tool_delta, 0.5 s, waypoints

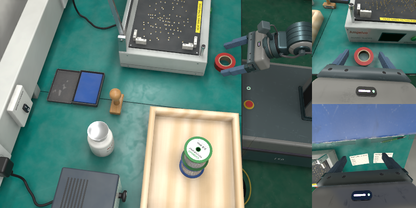R -37 628 1097, 0 100 0, 13 0 99, 110. L 230 778 600, -77 62 15, 19 0 98, 92. Camera 808, 2 87 49, 100 -3 0

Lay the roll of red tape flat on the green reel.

R500500500500500500500 L491501509500500500458
